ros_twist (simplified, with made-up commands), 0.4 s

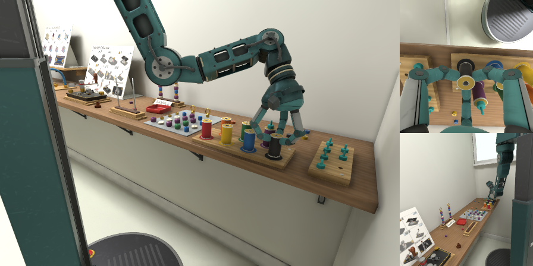R 432 -245 57, 0 0 -100, -2 100 0, 26, tips 0 -22 136, 18 10 136, -18 11 135. Base. Camera 12 -619 278, 43 83 -36, 89 -46 3

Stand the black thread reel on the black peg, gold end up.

twist: {linear: {x: 0.000, y: 0.000, z: -0.008}, angular: {x: 0.00, y: 0.00, z: 0.00}}
gripper: {position: 0.012}
thumb: {thumb_x: 0.000, thumb_y: -0.013, thumb_z: 0.006}
index: {index_x: 0.021, index_y: 0.009, index_z: 0.011}
middle: {middle_x: -0.025, middle_y: 0.006, middle_z: 0.015}
cmd_vel: {linear: {x: 0.000, y: 0.000}, angular: {z: 0.000}}
